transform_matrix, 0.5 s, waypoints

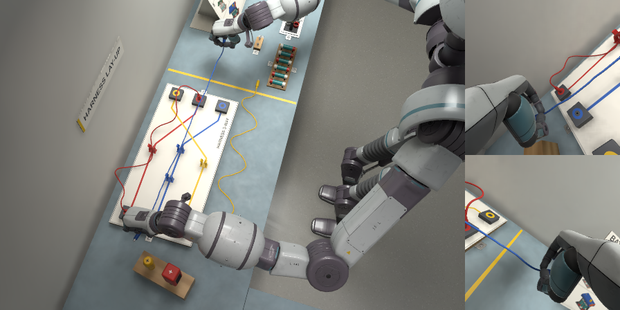R 734 -221 104, 5 -11 -99, 100 -5 6, 0, tips 23 46 133, 28 64 137, 9 56 79. L 782 580 110, 7 21 -98, -100 6 -6, 0, tips 24 -46 133, 28 -66 136, 9 -55 87. Base. Camera 453 852 1495, 8 -41 -91, -96 -27 4
right matrix: 0.053 0.997 0.054 0.734 0.993 -0.047 -0.106 -0.221 -0.104 0.060 -0.993 0.104; gripper: 0.000; thumb: 0.023 0.046 0.133; index: 0.028 0.064 0.137; middle: 0.009 0.056 0.079
left matrix: -0.049 -0.996 0.075 0.782 -0.976 0.064 0.209 0.580 -0.213 -0.063 -0.975 0.110; gripper: 0.000; thumb: 0.024 -0.046 0.133; index: 0.028 -0.066 0.136; middle: 0.009 -0.055 0.087
base: 0.000 0.000 0.000

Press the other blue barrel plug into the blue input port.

right matrix: 0.053 0.997 0.055 0.735 0.993 -0.047 -0.106 -0.224 -0.104 0.060 -0.993 0.104; thumb: 0.026 0.059 0.127; index: 0.031 0.050 0.127
left matrix: -0.049 -0.996 0.075 0.782 -0.976 0.064 0.208 0.583 -0.212 -0.063 -0.975 0.110; thumb: 0.025 -0.051 0.131; index: 0.029 -0.062 0.134; middle: 0.009 -0.055 0.086
